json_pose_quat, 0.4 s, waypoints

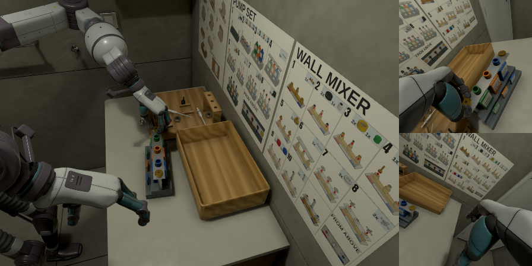R 612 -353 1210, 1 0 -100, 100 0 1, 119, tips 21 -14 152, 30 130 154, 6 130 154. L 690 126 1029, -1 1 -100, -92 40 1, 17, tips 21 -38 154, 35 -76 155, 9 -75 155. Camera 765 -637 1711, 10 72 -69, 99 -11 2
{"right": {"position": [0.612, -0.353, 1.210], "rotation": [0.002, 0.707, 0.707, 0.003], "gripper": 0.119, "thumb": [0.021, -0.014, 0.152], "index": [0.030, 0.130, 0.154], "middle": [0.006, 0.130, 0.154]}, "left": {"position": [0.690, 0.126, 1.029], "rotation": [0.003, 0.549, -0.836, -0.005], "gripper": 0.017, "thumb": [0.021, -0.038, 0.154], "index": [0.035, -0.076, 0.155], "middle": [0.009, -0.075, 0.155]}}

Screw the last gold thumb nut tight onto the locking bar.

{"right": {"position": [0.613, -0.354, 1.210], "middle": [0.006, 0.130, 0.155]}, "left": {"position": [0.689, 0.124, 1.029], "rotation": [0.007, 0.650, -0.760, -0.005], "gripper": 0.019, "thumb": [0.021, -0.037, 0.154], "index": [0.035, -0.077, 0.155], "middle": [0.009, -0.076, 0.155]}}
